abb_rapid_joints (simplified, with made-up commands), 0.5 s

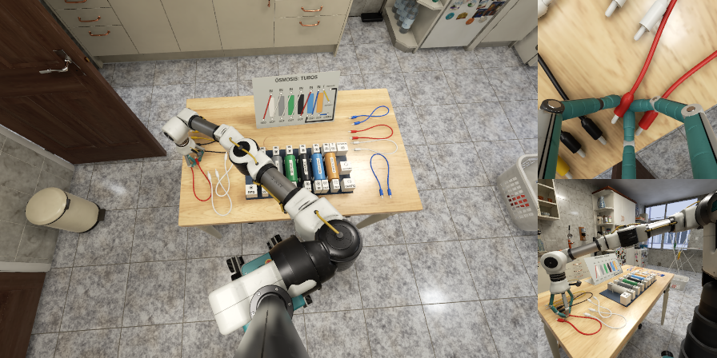R joints 77 -8 -103 20 -85 72 118, 676 73 11, 0 0 -100, -2 100 0, 8, tips 0 -16 199, 5 6 197, -5 6 197. Torso joints 382. Base. Camera 48 -27 1121, 32 -16 -93, -44 -90 0
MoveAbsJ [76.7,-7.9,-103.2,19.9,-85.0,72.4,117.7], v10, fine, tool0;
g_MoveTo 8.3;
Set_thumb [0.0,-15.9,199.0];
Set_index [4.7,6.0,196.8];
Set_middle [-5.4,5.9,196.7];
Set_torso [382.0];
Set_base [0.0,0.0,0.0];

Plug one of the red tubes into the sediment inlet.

MoveAbsJ [78.1,-6.3,-103.1,23.4,-85.0,73.2,119.5], v30, fine, tool0;
g_MoveTo 0.0;
Set_thumb [0.0,2.5,192.7];
Set_index [-6.3,-3.8,190.8];
Set_middle [6.7,-3.9,190.7];
